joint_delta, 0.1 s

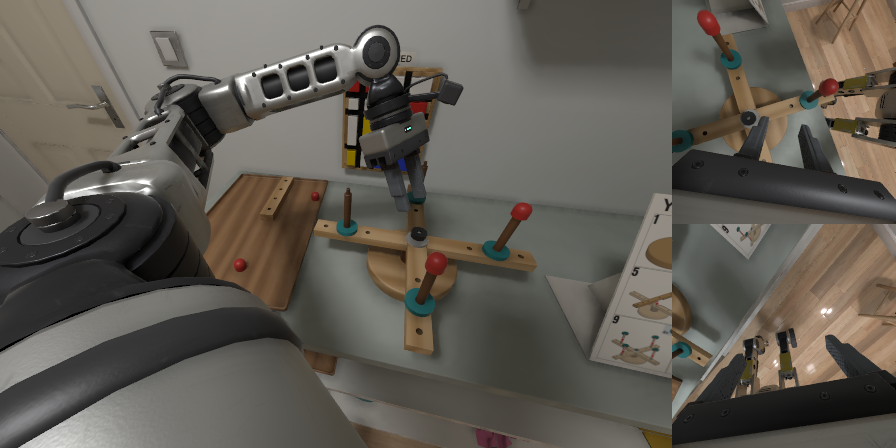R joints 115 49 -92 116 -68 98 -112, 363 -178 269, 0 0 -100, 0 -100 0, 110. L joints 91 70 -75 110 115 -84 138, 404 230 242, 5 -47 -88, -99 -10 0, 42. Torso joints 389. Base. Head 49 41. Camera 95 64 470, 49 57 -66, 76 -65 0

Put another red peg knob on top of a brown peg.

L476530494449468514488500 B500500500
